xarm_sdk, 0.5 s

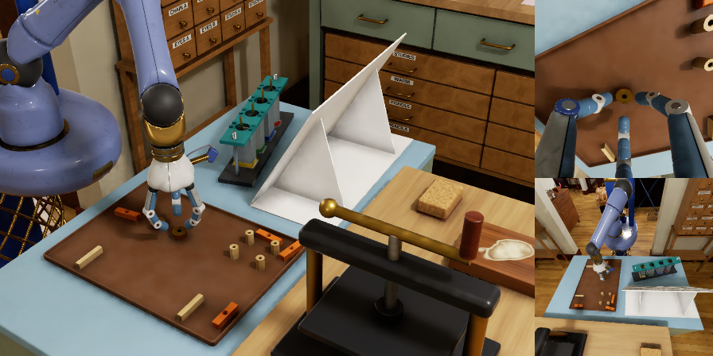R 505 -35 851, -1 0 -100, 62 -79 0, 38, tips 0 -27 146, 23 13 146, -24 14 146. Base. Camera 1264 -802 1660, -48 68 -56, 83 56 -3
arm.set_servo_cartesian([504.5, -34.6, 850.7, -180.0, 0.5, 38.2])
arm.set_gripper_position(229)
arm.move_thumb(0.0, -27.4, 146.2)
arm.move_index(23.2, 13.2, 146.0)
arm.move_middle(-23.6, 13.6, 146.3)
base.move(0.0, 0.0, 0.0)

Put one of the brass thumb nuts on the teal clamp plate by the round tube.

arm.set_servo_cartesian([505.4, -32.8, 839.4, -180.1, 0.2, 38.0])
arm.set_gripper_position(232)
arm.move_thumb(0.0, -27.7, 146.3)
arm.move_index(22.8, 13.6, 145.5)
arm.move_middle(-23.3, 14.2, 146.1)
base.move(0.1, 0.0, 0.0)
